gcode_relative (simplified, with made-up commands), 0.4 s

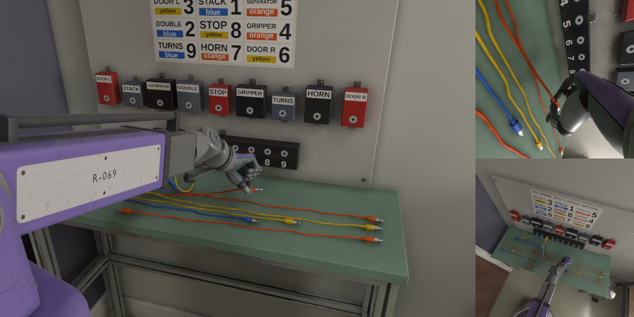R 731 40 857, 23 -54 -81, 90 43 -3, 0, tips 17 36 105, 19 59 104, 7 32 70, -8 28 65, -16 31 57. Base. Camera -33 -403 1367, 76 49 -42, 54 -84 -1

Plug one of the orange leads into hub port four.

G91 G1 X-10.0 Y23.5 Z61.3 A0.8 B-0.4 C16.5 S0.0
M100 (thumb) 0.1 3.9 -2.8
M100 (index) -0.1 -3.5 -2.2
M100 (ring) -0.9 0.6 -0.9
